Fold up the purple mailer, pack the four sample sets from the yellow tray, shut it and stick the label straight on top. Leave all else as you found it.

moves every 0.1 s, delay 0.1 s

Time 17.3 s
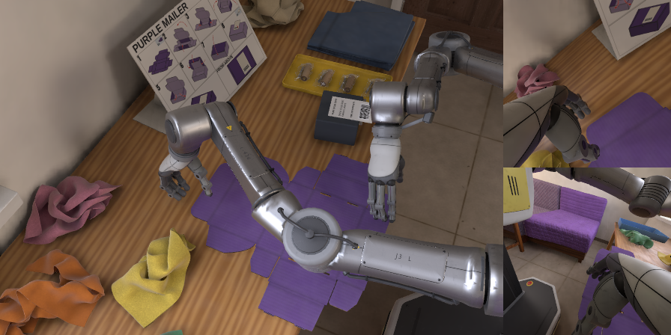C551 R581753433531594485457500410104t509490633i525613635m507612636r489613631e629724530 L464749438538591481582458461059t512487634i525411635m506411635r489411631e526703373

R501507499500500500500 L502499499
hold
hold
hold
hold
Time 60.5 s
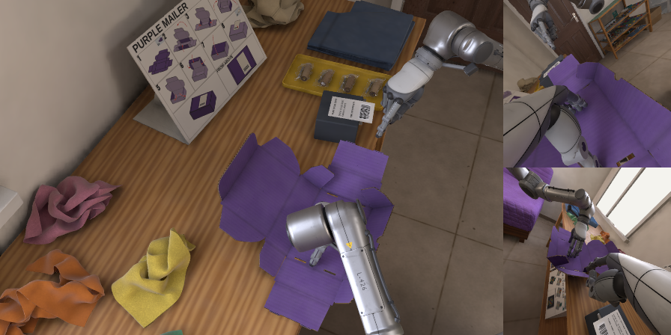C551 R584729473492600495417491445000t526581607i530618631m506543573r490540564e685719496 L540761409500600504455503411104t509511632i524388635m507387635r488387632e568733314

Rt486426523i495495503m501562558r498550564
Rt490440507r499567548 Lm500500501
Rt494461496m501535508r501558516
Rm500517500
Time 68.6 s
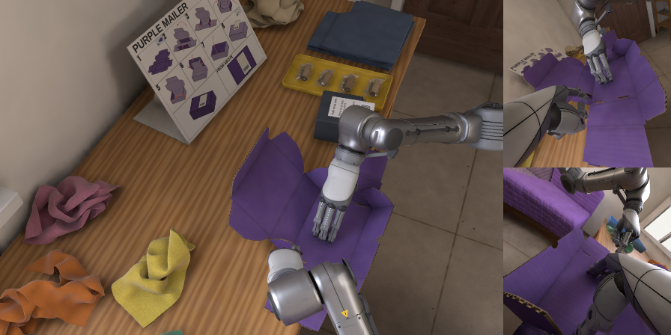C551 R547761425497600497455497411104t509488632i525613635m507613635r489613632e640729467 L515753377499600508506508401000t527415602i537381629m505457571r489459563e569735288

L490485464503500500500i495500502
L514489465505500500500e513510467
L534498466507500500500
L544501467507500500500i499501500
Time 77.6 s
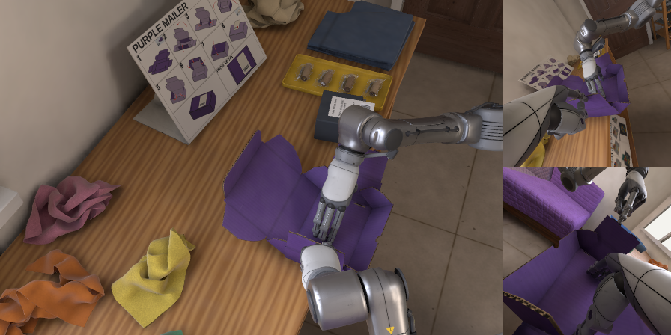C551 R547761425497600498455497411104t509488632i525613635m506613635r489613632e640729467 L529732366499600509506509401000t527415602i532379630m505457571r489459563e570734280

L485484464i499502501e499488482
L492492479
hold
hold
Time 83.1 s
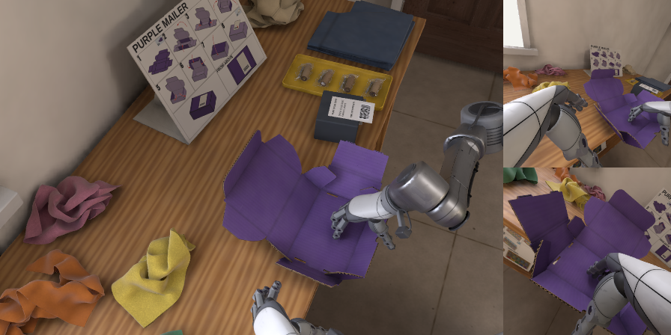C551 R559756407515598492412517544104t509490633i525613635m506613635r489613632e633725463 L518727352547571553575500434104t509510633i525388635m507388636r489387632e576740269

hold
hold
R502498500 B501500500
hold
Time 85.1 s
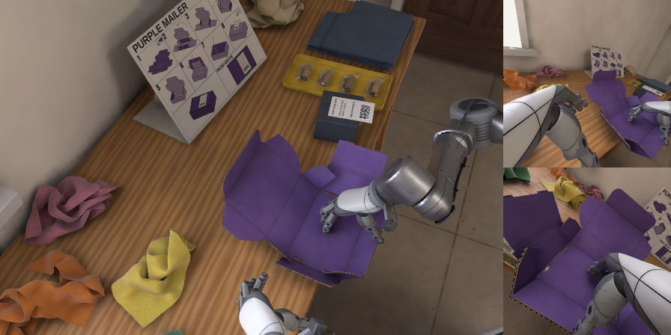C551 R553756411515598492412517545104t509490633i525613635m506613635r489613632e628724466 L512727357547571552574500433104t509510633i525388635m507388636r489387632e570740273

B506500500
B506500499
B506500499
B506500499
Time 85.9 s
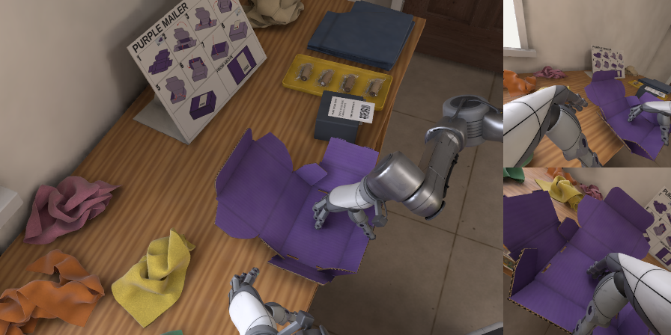C551 R549756414515598492413517545104t509490633i525613635m506613635r489614632e624724469 L508727359547571552574500433104t509510633i525388635m507388636r489387632e565740275

B506500499
B506500500
B505500500
B505499499
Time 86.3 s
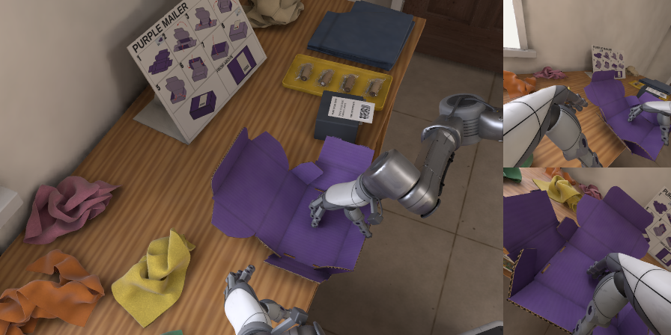C551 R547756415516598492413518546104t509490633i525613635m506613635r489614632e623724470 L506727361547571552574500433104t509510633i525388635m507388636r489387632e563740277

B505499499
B505500499
B504500499
B504500499
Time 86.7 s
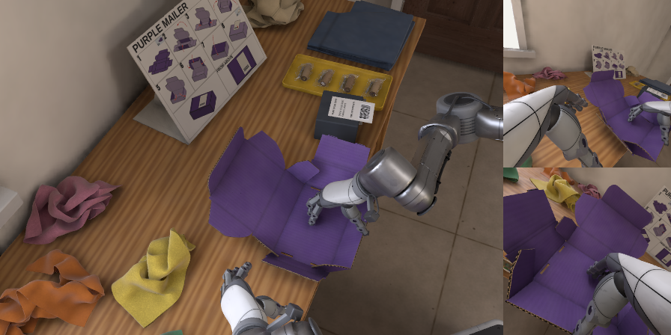C551 R546756416515598492413517546104t509490633i525613635m506613635r489614632e621724471 L504727362548571552574500432104t509510633i525388635m507388636r489387632e561740278

B503500500
B503500500
B503500500
B503500500
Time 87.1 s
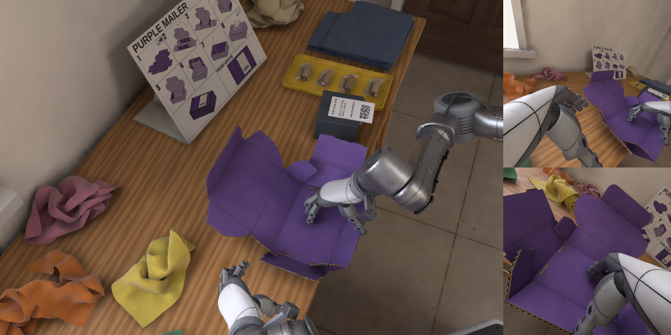C551 R545756417515598492413517546104t509490633i525613635m506613635r489613632e620724472 L503727363548571552574500432104t509510633i525388635m507388636r489387632e560740279

B503500500
hold
B502500499
hold
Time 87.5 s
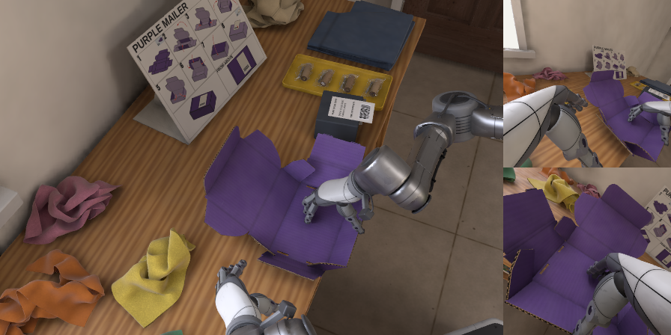C551 R544756417515598492413518546104t509490633i525613635m506613635r489614632e619724472 L502727363548571552574500432104t509510633i525388635m507388636r489387632e559740279

hold
hold
B501500500
B504500500
B506500499
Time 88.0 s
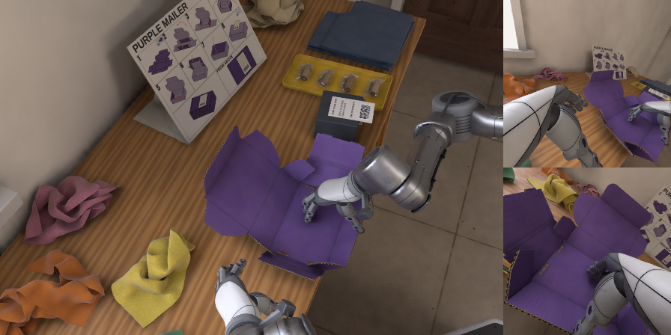C551 R544756418515598492413517546104t509490633i525613635m506613635r489613632e619724472 L502727364548571552573500432104t509510633i525388635m507388636r489387632e558740280

B507500499
hold
hold
hold
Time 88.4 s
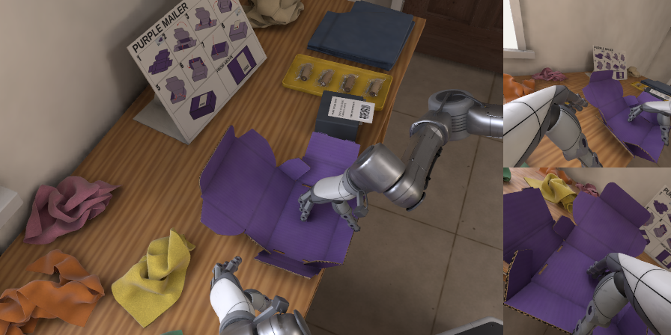C551 R541756419516598492413518546104t509490633i525613635m506613635r489614632e617724474 L500727365548571552573500432104t509510633i525388635m507388636r489387632e556740281

hold
hold
L498501502500499499500
R501505500 L486508510501494495500
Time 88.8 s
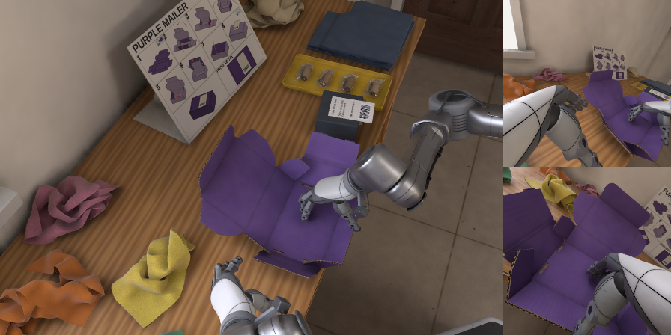C551 R542756419515598492413517546104t509490633i525613635m506613635r489613632e617724473 L500727365548571552573500432104t509510633i525388635m507388636r489387632e556740281

R502510500 L472517518502489491500
R501514501 L463523523503486489500
R501515501 L462524524503485489500
R502515500 L461525524502485489500
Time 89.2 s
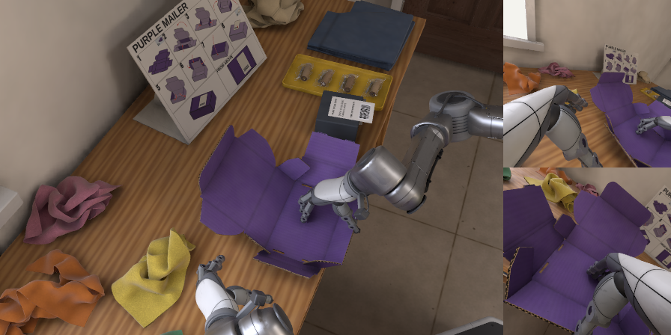C551 R542758419514599493413516546104t509489633i525613635m506611634r489613632e618726473 L491733371549564559581493441104t509510633i525388635m507388636r489387632e554741288

Rm501503502 L464524524502486489500
L476516516501490493500
R502513501t501505502
Rt501507502m501504503
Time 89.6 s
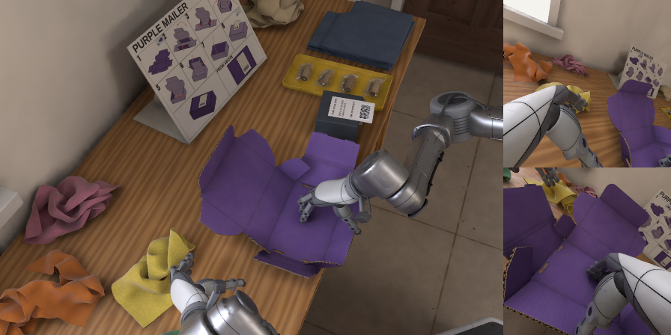C551 R541759419512599494412513546104t508486632i525613635m506610634r489614632e618726473 L477741380547555569587482455104t509510633i525388635m507388636r489387632e551740299

Rt501508503m501505503
Rt501509503
Rt501509503m502505503 L499500502
Rt501509503m502506503 L502504501500498500500
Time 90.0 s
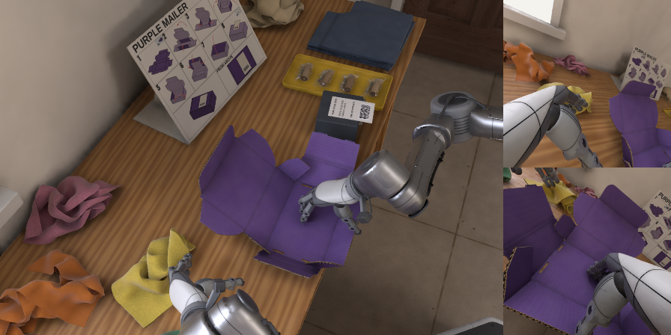C551 R542758419511599495412512547104t508487632i525613635m506611635r489614632e618726473 L477741380546556570588482456104t509510633i525388635m507388636r489387632e552740298

Rt501510503 L506512500501496499500
Rm502507501 L510519499502495498500
Rt501510503m502507501 L511521500502495498500
Rt501511503m502508501 L511517505503495497500
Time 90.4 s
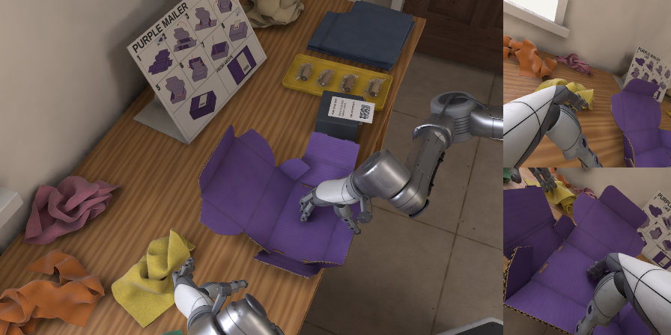C551 R542758419511599495412512547104t508488632i525613635m506611636r489613632e618726473 L479745380543554572590482460104t509510633i525388635m507388636r489387632e555745297

L510511512504495496500
Rm502508500 L509507518504494496500
Rt501510503 L509505521504494495500
Rt501510503m502509500 L509504521505495496500
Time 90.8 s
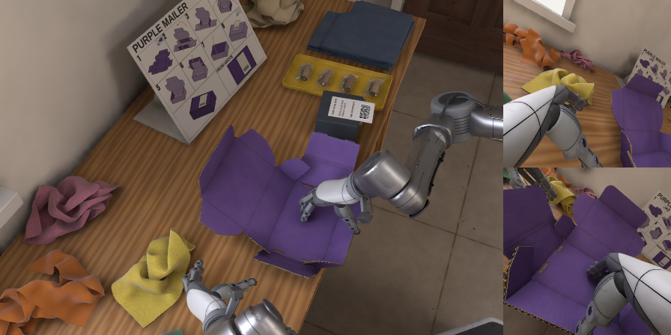C551 R542758419511599495412512547104t509489633i525613635m506611636r489614632e618726473 L483750384539549578592479466104t509510633i525388635m507388636r489387632e560752297

Rt502511503 L509503521505497496500
L508502521505498497500
Rm502509500 L508501522505499497500
Rt502511503m502510500 L509502522506499498500
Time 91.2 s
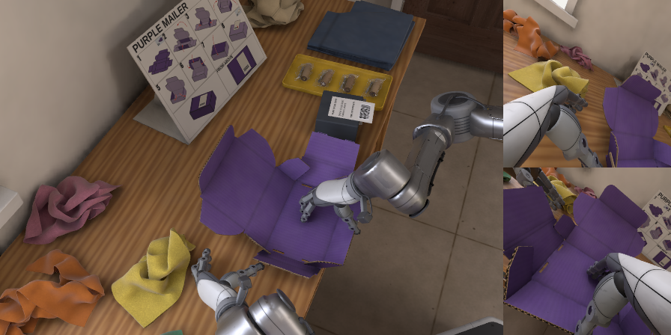C551 R542758419511599495412512547104t509489633i525613635m506612636r489613632e618726473 L487751392538541583592476470104t509510633i525388635m507388636r489387632e564756302

L509502522506499498500
L509502521505500498500
Rt502512503 L508501518504502498500
L509501515503505498500
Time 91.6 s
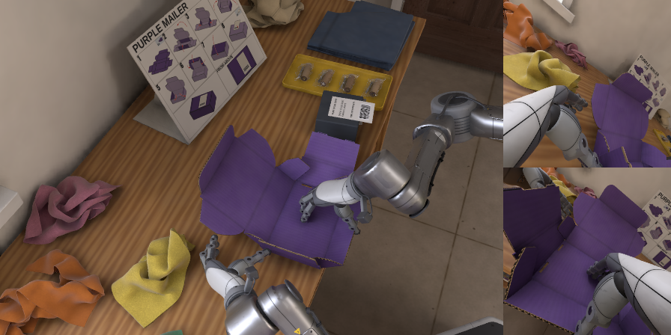C551 R542758419511599495412512547104t509489633i525613635m506612635r489614632e618726473 L491751401538534586592476469104t509510633i525388635m507388636r489387632e567760307

Rm502510500 L509501512502509499500
Rm502511499 L510501510502512500500
L510501508501513500500
L512501505501512500500t500501500
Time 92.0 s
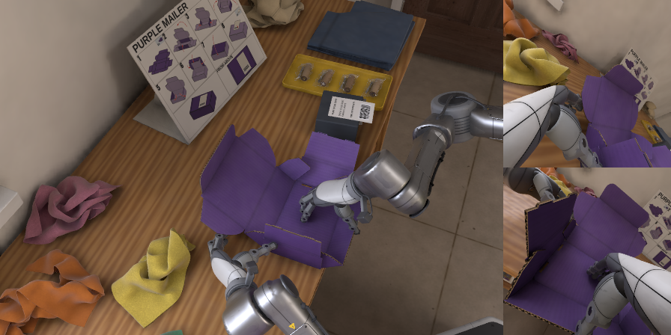C551 R542758419511599495412512547104t509490633i525613635m506612635r489613632e618726473 L495751406548530582587476457104t509510633i525387635m507388636r489387632e565758310

L514500503500511500500
L518500500500509501500
L520499499500508501500
Rm502511500 L522500498500507500500i499500500
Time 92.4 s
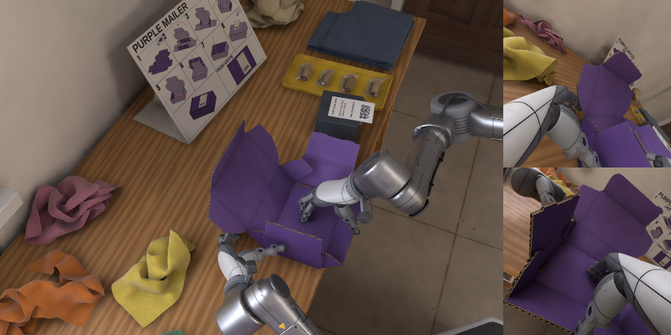C551 R542758419511599494412513547104t509490633i525613635m506612635r489613632e618726473 L501751406560529574580477444104t509510633i525387635m507388636r489387632e564756310

L522499498500507499500
L522498498499506498500
L521497498499505497500
L517498498499504498500i501502501
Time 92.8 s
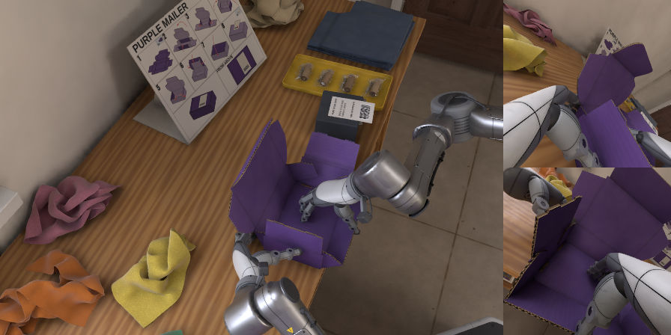C551 R542758419511599494413513547104t509490633i525613635m506612635r489613632e618726473 L511750405567529568574476437104t509510633i524386634m507388636r489387632e565758307

Rm502512500
Rt501510502 L503500501i501504501
Rt501511503m502512501 L501500502500501499500m499502500r500501500
hold
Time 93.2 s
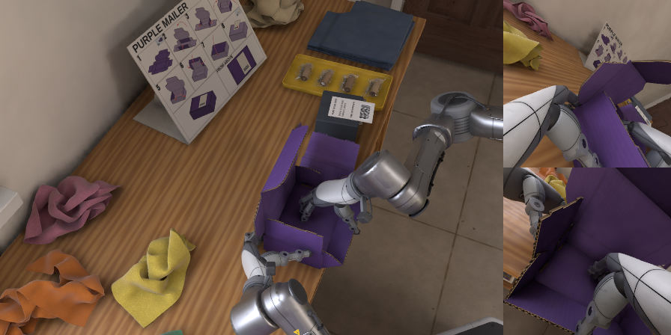C551 R542758419511599494413513547104t509490633i525613635m506612635r489614632e618726473 L515749404570528566572475435104t509511633i525387635m507386635r489386631e566759306

hold
Rm502513499 Lm500501500
R498515502 Lt500499500i500499499
R494514503 Li501498499
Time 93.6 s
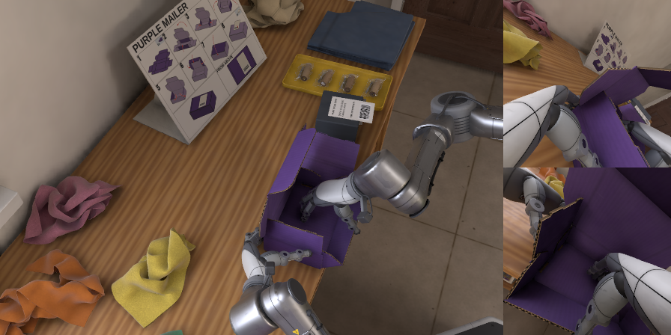C551 R542758419511599495412512547104t509490633i525613635m506612636r489613632e618726473 L515749404570528565571474434104t509511633i525390636m506387635r489386631e566759306

R491513505
R489512506t502514503m502515498 Li501498499
R490511506t502516504m502516498 Li501498499m500502501r500502500
R490510505
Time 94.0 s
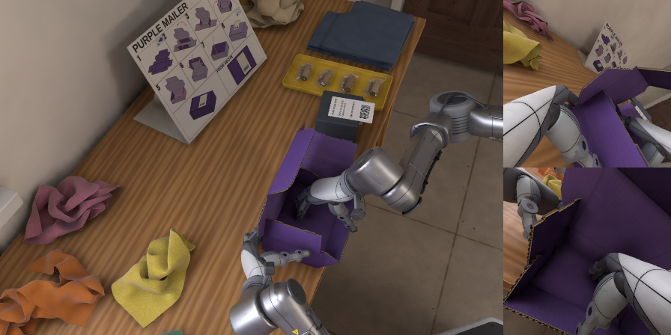C551 R539758420513599494412514546104t508485631i525613635m507611636r489614632e617725473 L515749404570528566571474435104t509510633i525388635m506386635r489385631e566759306

R489510505t503519505 Lm500503501r500503501
R489509506t503521505m501515497 Lt500499500m500504501
R492509504t503522505m500513497 L503500502499499498500r500504501
R495510502t503522506m500508498 L503498502497495494500t500498500m500504501
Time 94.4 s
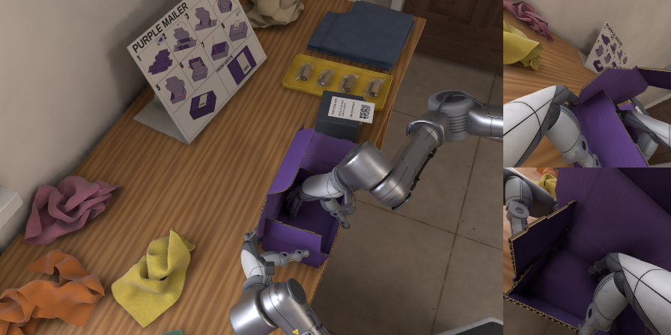C551 R535757422515599492413517546104t508487632i525613635m508621635r489614632e616724472 L514749404570528566572474435104t509510633i525388635m506386635r489385631e566759306

Rt503522505m499502499 L503495503496493491500i501498499m500504501
Rt503521505m499499500 L504494503496492490500t500497500r499505501
R501509501t502515503m500497501 L504494503495491490500t501496501r499506502
Rm499494502 L504495504495491490500i500496499m500505501r499508502
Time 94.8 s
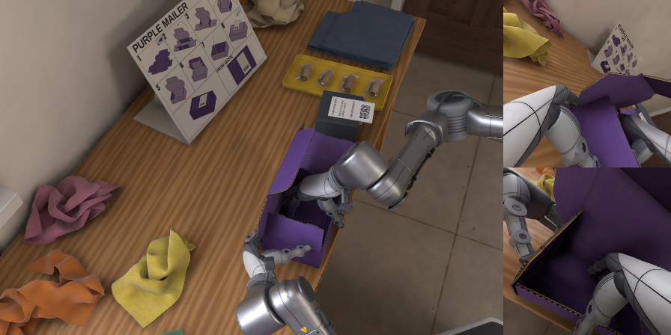C551 R534758422514599492412516545104t509494634i525613635m507624633r489613632e615724472 L515748404566524571574463444104t509510632i525389635m507385635r489383630e567760305

Rm499492502 L504496505495489493500m499506501r499510503e507506504
Rt502514503m499490502 L505497505496488498500i500497499r499511503
Rm499488503 L506498504497486502500i500499500m500507500r499513504
Rm499487503 L506500504497486503500r499514504
